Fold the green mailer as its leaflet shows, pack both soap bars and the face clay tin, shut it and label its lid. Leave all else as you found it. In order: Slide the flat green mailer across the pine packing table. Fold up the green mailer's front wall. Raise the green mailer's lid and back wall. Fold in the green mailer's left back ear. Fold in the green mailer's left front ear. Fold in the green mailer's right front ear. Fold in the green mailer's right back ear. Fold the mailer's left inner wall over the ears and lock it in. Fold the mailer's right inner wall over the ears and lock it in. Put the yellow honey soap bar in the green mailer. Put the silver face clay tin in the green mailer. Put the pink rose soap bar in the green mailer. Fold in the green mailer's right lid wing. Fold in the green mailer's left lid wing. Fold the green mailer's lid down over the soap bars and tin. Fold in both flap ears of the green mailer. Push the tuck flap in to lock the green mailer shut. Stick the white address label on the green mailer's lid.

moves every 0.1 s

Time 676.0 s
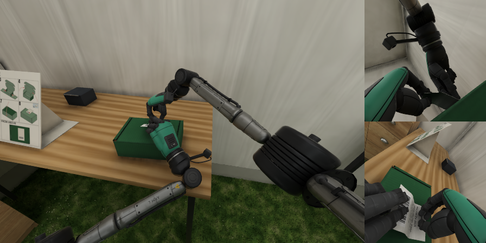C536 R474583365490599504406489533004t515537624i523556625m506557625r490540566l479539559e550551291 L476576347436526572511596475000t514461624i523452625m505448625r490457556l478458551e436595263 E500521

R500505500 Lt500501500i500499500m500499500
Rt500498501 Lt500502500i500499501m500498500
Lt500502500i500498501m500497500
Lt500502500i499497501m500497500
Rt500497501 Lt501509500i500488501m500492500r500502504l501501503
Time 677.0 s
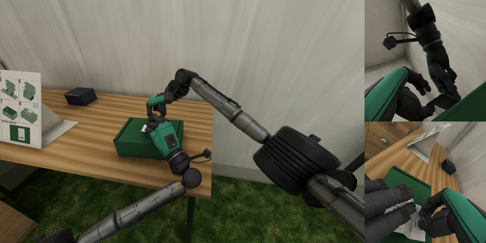C536 R474583365490599504406489533004t515537624i523556625m506557625r490540566l479539559e550551291 L476576347436526572511596475026t514477624i524436626m506436625r490459563l478461556e436595263 E500521

Lt502499500r500500502
Lt502498500
Rt501497501 Lt502497500r500501501l501500502
Rt501496501 Lt502497500r500501501
L501500500t502497500r500501501
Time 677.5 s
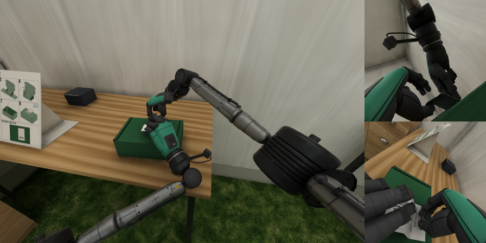C536 R474583365490599504406489533004t515537624i523556625m506557625r490540566l479539559e550551291 L476576347436526572511596475024t515475624i524436625m506436625r490459565l479461559e436595263 E500521

L501500499
L502500494
L503500488t501498500
L504499483
L503498480t500498500e500508489
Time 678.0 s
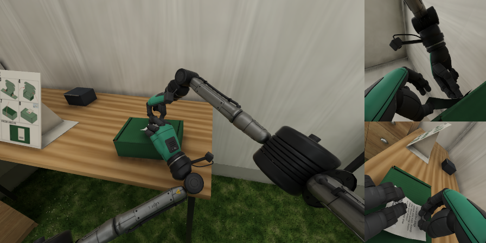C536 R474583365490599504406489533004t515537624i523556625m506557625r490540566l479539559e550551291 L477575343436526572511596475021t516472624i524436625m506436625r490460566l479461559e435596262 E500521

L503497478t499498500e501510486
L503496476e502510484
L504495475500500500500e503511482
L503495477e503510483
Rt500496501 L502496483
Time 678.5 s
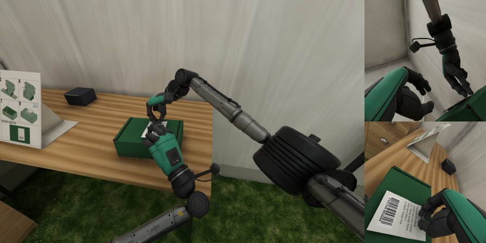C536 R474583365490599504406489533004t515537624i523556625m506557625r490540566l479539559e550551291 L479573330436526572511596475019t515470624i524436625m506436625r490460566l479461559e436602253 E500521

L501498492
Rt500495501
hold
hold
hold
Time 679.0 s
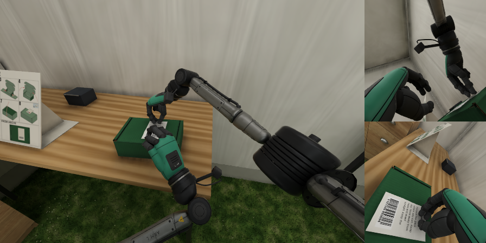C536 R474583365490599504406489533005t515537624i523556625m506557625r490540566l479539559e550551291 L479573328436526572511596475019t515470624i524436625m506436625r490460566l479461559e436602252 E500521

L500500501
L500500502
hold
hold
hold
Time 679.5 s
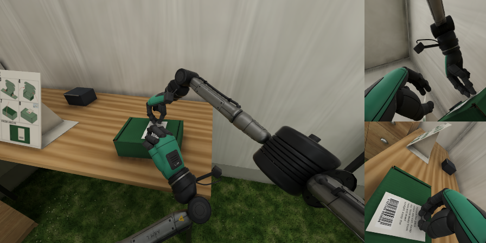C536 R474583365490599504406489533005t515537624i523556625m506557625r490540566l479539559e550551291 L479572328436526572511596475019t515470624i524436625m506436625r490460566l479461559e436602252 E500521

R500498500
R500497499
R496497492
R494498484t500502500
R494500483t500504499
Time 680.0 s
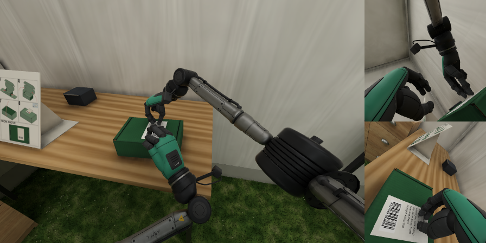C537 R473582361490599503406489533009t515533625i523556625m506557625r490540566l479539559e552553290 L479572328436526572511596475019t515470624i524436625m506436625r490460566l479461559e436602252 E500521

R495502488
R497506494
R499507498
hold
L500501500
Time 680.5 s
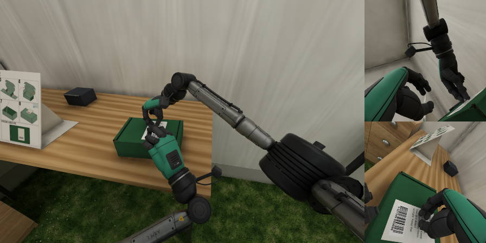C536 R472583358490599504406489533004t514538624i523556625m506557625r490540566l479539559e554555290 L479572328436526572511596475019t515470624i524436625m506436625r490460566l479461559e436602252 E500521

Rt502499501
hold
hold
hold
R499506500t503498501
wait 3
R499499500t503497500
R499497499
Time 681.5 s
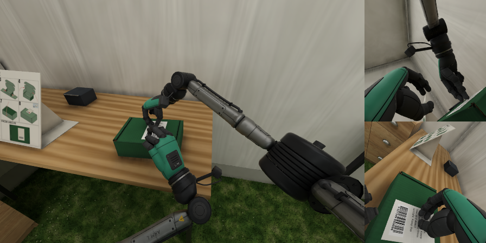C536 R472582358490599503406490533005t516536624i523556625m506557625r490540566l479539559e554555290 L479573328436526572511596475019t515470624i524436625m506436625r490460566l479461559e436602252 E500521

R498497492t503497500
R498498484t499500500
R498500483t498501500
R499502488t498502500
R499505494
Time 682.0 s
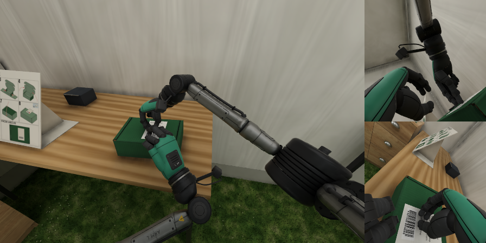C536 R471582352490599504406489533006t515536624i523556625m506557625r490540566l479539559e558557289 L479573328436526572511596475019t515470624i524436625m506436625r490460566l479461559e436602252 E500521

R500507498
R500506500
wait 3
R499506500t501499500
hold
Rt502499501
hold
Rt502498501
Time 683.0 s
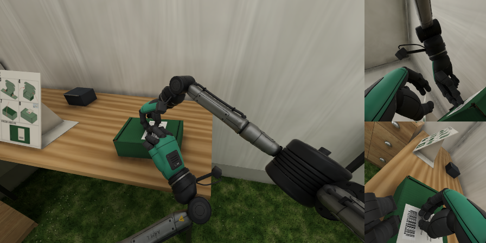C536 R471583352490599504406489533004t514537624i523556625m506557625r490540566l479539559e558558289 L479573328436526572511596475019t515470624i524436625m506436625r490460566l479461559e436602252 E500521

hold
Rt503498500
hold
R500500501t503498501
R500498500
R499497499
R499498491
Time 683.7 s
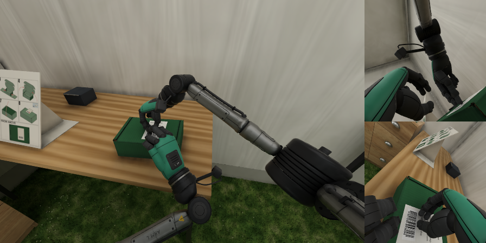C537 R471582351490599503406490533006t517535625i523556625m506557625r490540566l479539559e558558289 L479573328436526572511596475019t515470624i524436625m506436625r490460566l479461559e436602252 E500521

R499498484t499501499
R499501484t498501499
R499503489
R499505494
R499507497
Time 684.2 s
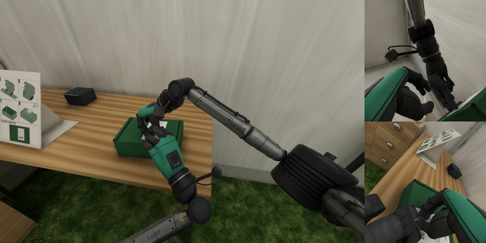C536 R470583345490599504406489533005t514537624i523556625m506557625r490540566l479539559e561560288 L479573328436526572511596475019t515470624i524436625m506436625r490460566l479461559e436602252 E500521

R500506499t501500501
hold
Rt502499501
Rt502498501
R499506501500500500500t503497501
hold
Rt503497501
Rt503497501
R499505500
Rt503496501
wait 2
